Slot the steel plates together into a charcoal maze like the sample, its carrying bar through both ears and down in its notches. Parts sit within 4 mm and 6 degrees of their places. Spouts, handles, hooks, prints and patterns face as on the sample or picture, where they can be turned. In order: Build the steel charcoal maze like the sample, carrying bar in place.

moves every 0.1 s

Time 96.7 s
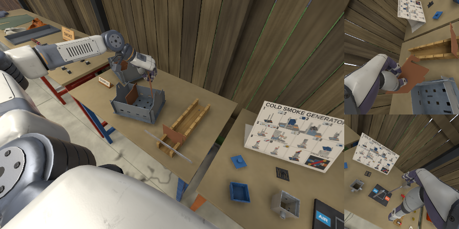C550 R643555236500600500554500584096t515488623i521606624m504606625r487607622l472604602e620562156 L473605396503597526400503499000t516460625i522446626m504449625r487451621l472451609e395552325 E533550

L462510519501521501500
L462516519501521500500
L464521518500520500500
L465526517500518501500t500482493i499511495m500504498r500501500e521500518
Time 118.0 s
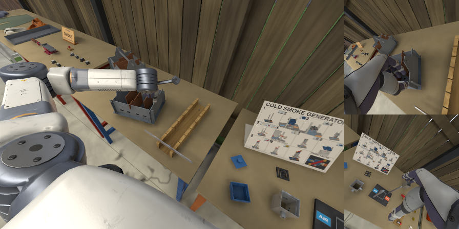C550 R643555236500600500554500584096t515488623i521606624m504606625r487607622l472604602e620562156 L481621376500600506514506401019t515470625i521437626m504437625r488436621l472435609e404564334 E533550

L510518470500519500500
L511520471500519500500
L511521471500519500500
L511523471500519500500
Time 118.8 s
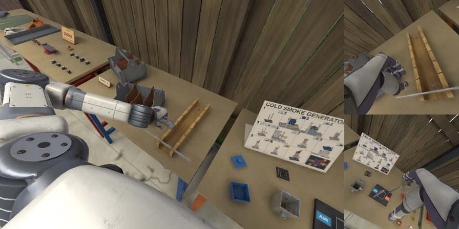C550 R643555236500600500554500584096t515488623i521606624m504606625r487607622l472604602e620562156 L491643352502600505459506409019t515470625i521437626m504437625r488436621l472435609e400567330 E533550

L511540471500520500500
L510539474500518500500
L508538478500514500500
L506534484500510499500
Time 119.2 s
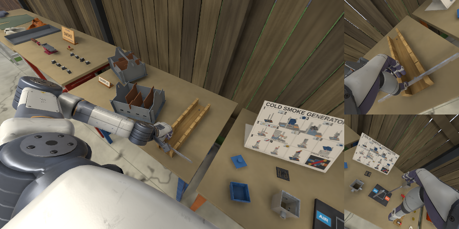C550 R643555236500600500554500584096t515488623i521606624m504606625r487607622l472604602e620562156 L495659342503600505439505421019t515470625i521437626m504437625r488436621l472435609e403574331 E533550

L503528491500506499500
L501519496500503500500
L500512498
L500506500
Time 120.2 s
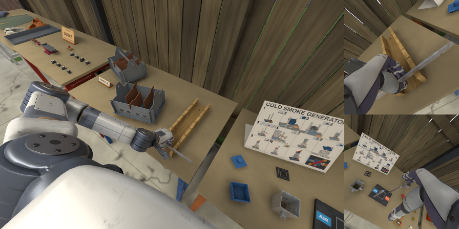C550 R643555236500600500554500584096t515488623i521606624m504606625r487607622l472604602e620562156 L495667340503600505435506424011t515466625i522441626m504440625r488440622l472438609e406579331 E533550

Lt500495500i499507500m500505500r500505500l500504500
Lt500495500i500507500m500505500r500505500l500504500
Lt500495500m500505500r500505500l500504500
Lt500499500i500503499m500505500r500505500l500505500
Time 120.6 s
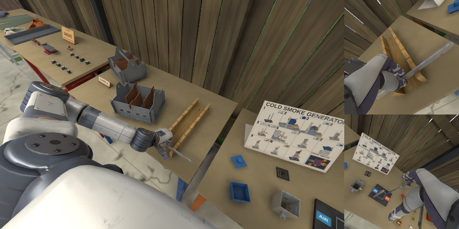C550 R643555236500600500554500584096t515488623i521606624m504606625r487607622l472604602e620562156 L495667340503600505435506424002t515462625i521446627m504446625r488446622l472443609e406579331 E533550

Lt501492497i499507497m500501499r500507500l500508500
Lt502485494i499510496m500501498
L499498500t502480492i499512496m500502498r500503499
L499494500i499512496r501504498
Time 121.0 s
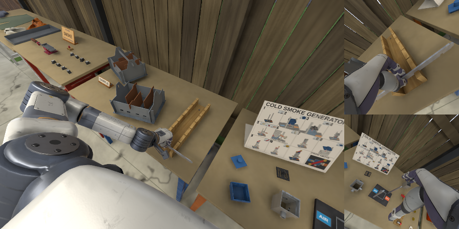C550 R643555236500600500554500584096t515488623i521606624m504606625r487607622l472604602e620562156 L495666340503600505435506424000t515461625i521447626m504447625r487449623l472451609e405579331 E533550

L500487500m500503499
L501479499e495487501
L499472502
L495468508
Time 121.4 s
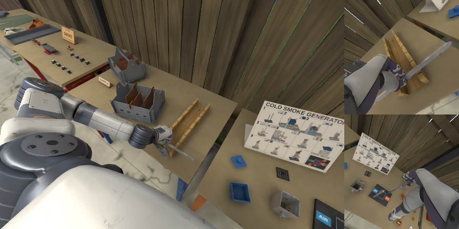C550 R643555236500600500554500584096t515488623i521606624m504606625r487607622l472604602e620562156 L495659340503600505435506424000t515461625i522447626m504448625r488450622l472451609e403575331 E533550

L489468516500499501500
L482471526501497502500
L477475534502497502500
L473478539502497502500
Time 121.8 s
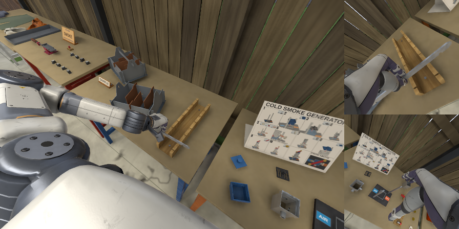C550 R643555236500600500554500584096t515488623i521606624m504606625r487607622l472604602e620562156 L488647350501600506438505422000t515461625i522447626m504448625r488450622l472451609e396565326 E533550

L471478542502496502500
L470479543502496503500
L470478544502496503500
L470478544502496503500
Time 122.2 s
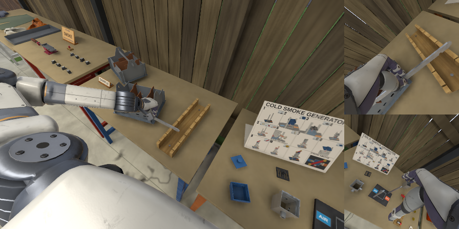C550 R643555236500600500554500584096t515488623i521606624m504606625r487607622l472604602e620562156 L475638368497600508442505419000t515461625i522447626m504448625r488450622l472451609e390558320 E533550

L471479543502496503500
L471479543502496503500
L472479542502496502500
L471478543502496503500t500482493m501501499r500504498
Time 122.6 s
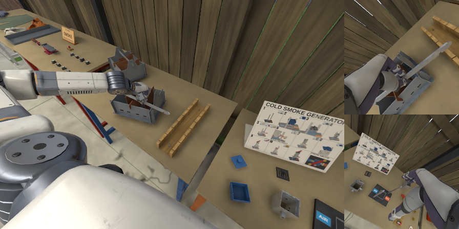C550 R643555236500600500554500584096t515488623i521606624m504606625r487607622l472604602e620562156 L463630386493599510446505416000t515461625i522447626m504448625r488450622l472451609e388555317 E533550

L470479544502496503500
L470479544502497503500
L471479543502497503500
L471479542502496503500
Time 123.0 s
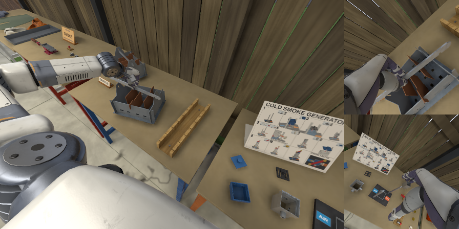C550 R643555236500600500554500584096t515488623i521606624m504606625r487607622l472604602e620562156 L450621404488599512450505413000t515461625i522447626m505447624r487450622l472451609e389555318 E533550

L475486537501496503500
L479496531501497502500
L485510522501498502500
L490523513
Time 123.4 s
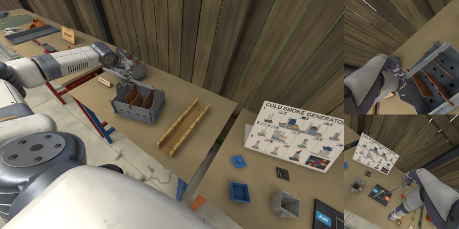C550 R643555236500600500554500584096t515488623i521606624m504606625r487607622l472604602e620562156 L441619417485598512454504411000t515461625i522447626m505447624r487450622l472451609e392557322 E533550

L497528505
L499526501
L500519499501500500500
L500512499
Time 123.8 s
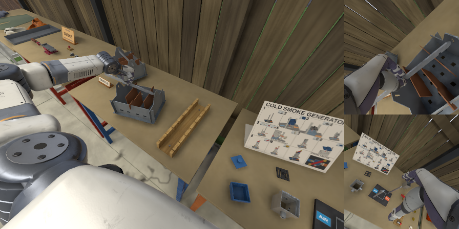C550 R643555236500600500554500584096t515488623i521606624m504606625r487607622l472604602e620562156 L440630418484598513454504411000t515461625i522447626m505447624r487450622l472451609e394560324 E533550

L500505500i498513495r501505498
hold
hold
hold
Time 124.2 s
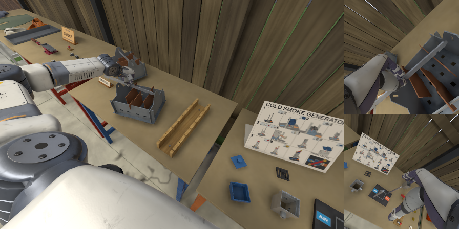C550 R643555236500600500554500584096t515488623i521606624m504606625r487607622l472604602e620562156 L440632419484598513454505411000t515461625i520447626m505447624r487452621l472451609e394560325 E533550

L501498499
L501497498m499500500
L502497497
L503497497
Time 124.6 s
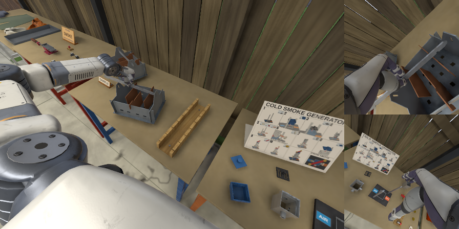C550 R643555236500600500554500584096t515488623i521606624m504606625r487607622l472604602e620562156 L441631418484598513454504411000t515461625i520447626m504447624r487452621l472451609e394560324 E533550

L504498497t500481493m500503499
L505499497
L506500498
L506500498
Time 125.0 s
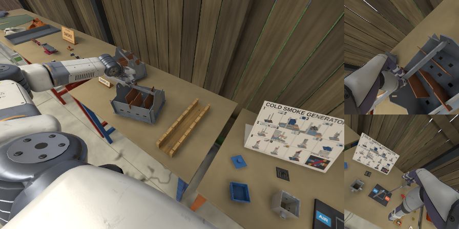C550 R643555236500600500554500584096t515488623i521606624m504606625r487607622l472604602e620562156 L442631417484598513454505411000t515461625i520447626m504448624r487452621l472451609e394560324 E533550

L506500498
L499499500
hold
hold
